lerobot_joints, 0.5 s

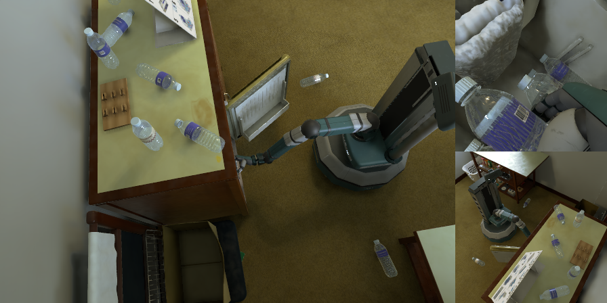R joints -5 67 81 -62 94, 831 105 351, 73 67 10, 68 -74 -1, 54, tips 13 13 124, 21 82 125, 4 83 125. Torso joints 17. Base. Camera 716 630 2001, 7 -36 -93, -99 11 -12
{"j1.pos": -5.3, "j2.pos": 67.0, "j3.pos": 81.1, "j4.pos": -62.5, "j5.pos": 94.0, "grip.pos": 57, "thumb_x.pos": 13.5, "thumb_y.pos": 13.0, "thumb_z.pos": 124.3, "index_x.pos": 20.9, "index_y.pos": 81.9, "index_z.pos": 125.1, "middle_x.pos": 3.9, "middle_y.pos": 83.0, "middle_z.pos": 125.2, "t1.pos": 16.9, "forward.pos": 0.0, "left.pos": 0.0, "turn_left.pos": 0.0}

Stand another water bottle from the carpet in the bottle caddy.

{"j1.pos": -5.5, "j2.pos": 67.7, "j3.pos": 79.1, "j4.pos": -61.3, "j5.pos": 93.8, "grip.pos": 41, "thumb_x.pos": 19.1, "thumb_y.pos": 46.0, "thumb_z.pos": 116.3, "index_x.pos": 20.6, "index_y.pos": 59.5, "index_z.pos": 121.7, "middle_x.pos": 4.1, "middle_y.pos": 71.4, "middle_z.pos": 123.1, "t1.pos": 17.1, "forward.pos": -0.1, "left.pos": 0.0, "turn_left.pos": 0.0}
